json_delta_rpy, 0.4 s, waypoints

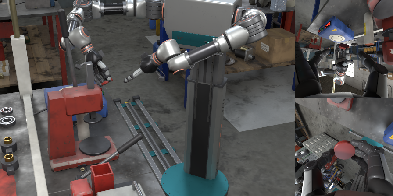R 567 -278 261, 6 58 -81, -42 -72 -55, 49, tips 0 -32 144, 23 26 146, 0 35 147, -23 27 146. L 563 -142 307, 0 -76 -64, 100 -1 1, 75, tips 0 47 145, 23 -103 129, 0 -46 147, -23 -102 129. Base. Camera 2053 643 1074, -80 -38 -46, -43 90 0

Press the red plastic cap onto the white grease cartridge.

{"right": {"position": {"x": 19.7, "y": -11.5, "z": 30.7}, "rotation": {"roll": -5.6, "pitch": 7.9, "yaw": -24.5}, "grip": 0.27, "thumb": {"thumb_x": 0.0, "thumb_y": 30.8, "thumb_z": -10.9}, "index": {"index_x": 0.0, "index_y": -11.9, "index_z": -3.0}, "middle": {"middle_x": 0.0, "middle_y": -25.0, "middle_z": -6.0}, "ring": {"ring_x": 0.0, "ring_y": -14.2, "ring_z": -3.8}}, "left": {"position": {"x": -32.8, "y": 117.0, "z": 60.5}, "rotation": {"roll": 0.0, "pitch": 0.3, "yaw": -0.4}, "thumb": {"thumb_x": 0.0, "thumb_y": 0.6, "thumb_z": 0.0}, "index": {"index_x": 0.0, "index_y": -0.1, "index_z": -0.1}, "middle": {"middle_x": 0.0, "middle_y": -0.3, "middle_z": 0.0}, "ring": {"ring_x": 0.0, "ring_y": 0.0, "ring_z": 0.1}}, "base": {"forward": -0.2, "left": -0.1, "turn_left": 0.0}}
